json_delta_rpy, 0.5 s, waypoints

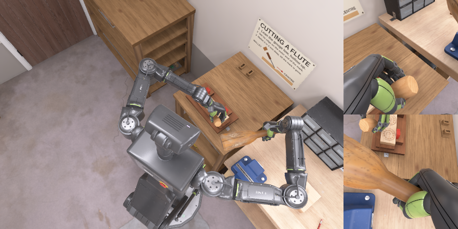R 419 -320 1078, -40 -19 -90, 62 66 -42, 0, tips 14 49 119, 21 44 123, 4 45 123, -12 47 122, -27 47 108. L 405 -68 992, -33 -29 -90, -78 62 9, 31, tips 2 -21 123, 23 -65 125, 5 -68 126, -12 -69 122, -28 -64 110. Base. Camera -173 -203 2278, 33 26 -91, 59 -81 -2

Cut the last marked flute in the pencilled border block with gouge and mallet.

{"right": {"position": {"x": 0.0, "y": 0.9, "z": 1.9}, "rotation": {"roll": 1.0, "pitch": 0.9, "yaw": 0.0}, "thumb": {"thumb_x": 9.1, "thumb_y": 30.2, "thumb_z": -18.2}, "index": {"index_x": -3.9, "index_y": -30.7, "index_z": -22.8}, "middle": {"middle_x": 1.8, "middle_y": -9.0, "middle_z": -6.2}, "little": {"little_x": 0.3, "little_y": 0.0, "little_z": 0.0}}, "left": {"position": {"x": -0.6, "y": 0.1, "z": -3.4}, "rotation": {"roll": 0.4, "pitch": 0.6, "yaw": 0.9}, "grip": 0.17, "thumb": {"thumb_x": 9.9, "thumb_y": -38.2, "thumb_z": -12.4}, "index": {"index_x": -2.4, "index_y": 18.8, "index_z": -7.0}, "middle": {"middle_x": 0.0, "middle_y": 12.2, "middle_z": -4.2}, "ring": {"ring_x": -0.2, "ring_y": 7.4, "ring_z": -2.1}}, "base": {"forward": 0.2, "left": 0.1, "turn_left": 0.0}}
